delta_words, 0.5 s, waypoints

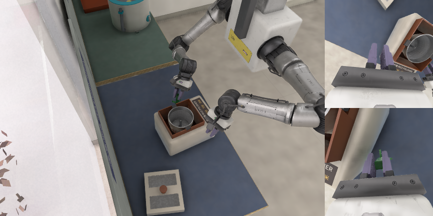R 61 1065 831, -29 81 -51, -87 0 50, 18. L 191 929 534, -29 93 -24, -66 -1 75, 13. Base. Camera 1206, -2 82 58, 100 2 0

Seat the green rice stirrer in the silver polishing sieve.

R up 126 near 17 cw 14 close 18 L right 0 B500499500
